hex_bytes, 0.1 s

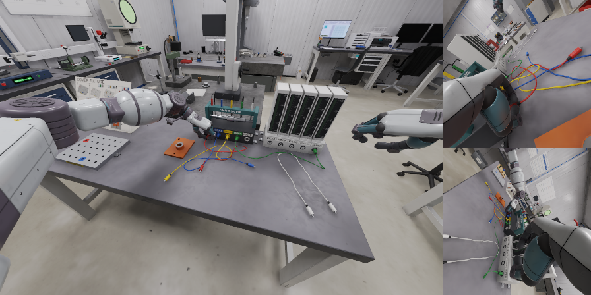R 430 271 337, 12 85 51, -85 -18 50, 9, tips 24 37 133, 26 79 135, 8 54 93. L -80 509 671, 19 97 14, -95 15 26, 0, tips 23 -45 132, 28 -71 135, 9 -56 78. Base. Camera 534, 0 65 76, 100 0 0

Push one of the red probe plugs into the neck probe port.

800800800800800800EBE800800800800800800800800800800800800800800800FFB7FA82E81A7F27DA820800800800800800800
